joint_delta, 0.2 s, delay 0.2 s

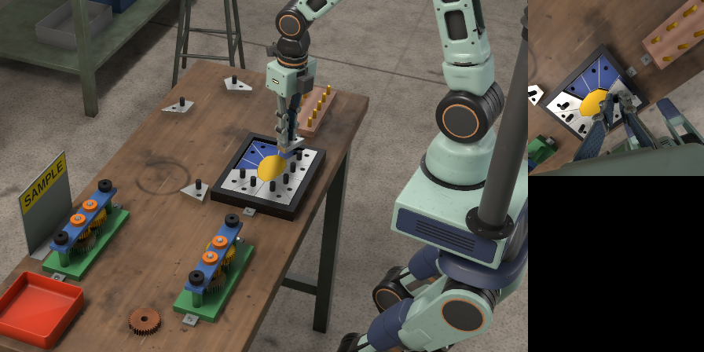R joints 2 14 8 125 -2 41 23, 406 34 83, 1 1 -100, -27 -96 -1, 12. Torso joints 346. Base. Camera -248 1374 1126, 37 -70 -62, -87 -49 3

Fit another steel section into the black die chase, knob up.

R497506496505492492509488 B500500500
